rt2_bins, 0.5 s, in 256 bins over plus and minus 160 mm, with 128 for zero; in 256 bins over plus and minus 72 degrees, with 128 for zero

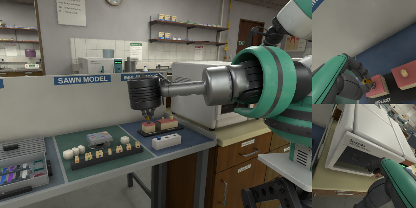R 392 -30 333, 0 0 -100, 100 0 0, 96, tips 15 -12 123, 21 106 124, 4 106 125, -13 107 122, -28 104 102. L 526 443 96, 3 1 -100, -82 -57 -3, 8, tips 15 -36 124, 24 -56 125, 5 -60 125, -11 -42 56, -22 -42 51. Base. Camera -468 551 411, 96 -14 -24, -14 -99 2

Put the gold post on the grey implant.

0 128 128 128 128 128 128 0 128 128 128 128 128 128 128 128 128 128 128 128 128 128 128 127 126 120 128 128 126 255 128 128 128 128 128 128 128 128 128 128 128 128 128 128 128 128 128 128
